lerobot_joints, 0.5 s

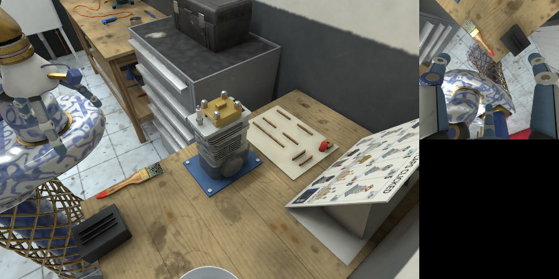R joints 144 68 128 129 -48 101 161, 144 -242 304, 0 1 -100, -96 -29 -1, 142, tips 0 -82 147, 71 41 147, -71 41 147. Torso joints 578. Base. Camera 215 -724 622, 35 58 -73, 83 -56 -4
{"j1.pos": 143.8, "j2.pos": 67.5, "j3.pos": 127.7, "j4.pos": 129.0, "j5.pos": -47.9, "j6.pos": 101.3, "j7.pos": 160.7, "grip.pos": 100, "thumb_x.pos": 0.0, "thumb_y.pos": -81.8, "thumb_z.pos": 146.8, "index_x.pos": 71.2, "index_y.pos": 41.2, "index_z.pos": 146.7, "middle_x.pos": -70.8, "middle_y.pos": 40.6, "middle_z.pos": 146.5, "t1.pos": 578.1, "forward.pos": 0.0, "left.pos": 0.0, "turn_left.pos": 0.0}

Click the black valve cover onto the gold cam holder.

{"j1.pos": 144.6, "j2.pos": 63.9, "j3.pos": 113.2, "j4.pos": 125.8, "j5.pos": -55.0, "j6.pos": 91.6, "j7.pos": 153.8, "grip.pos": 85, "thumb_x.pos": 0.0, "thumb_y.pos": -77.3, "thumb_z.pos": 146.4, "index_x.pos": 66.4, "index_y.pos": 38.0, "index_z.pos": 146.5, "middle_x.pos": -67.1, "middle_y.pos": 38.5, "middle_z.pos": 146.2, "t1.pos": 578.4, "forward.pos": -0.1, "left.pos": 0.1, "turn_left.pos": 0.0}
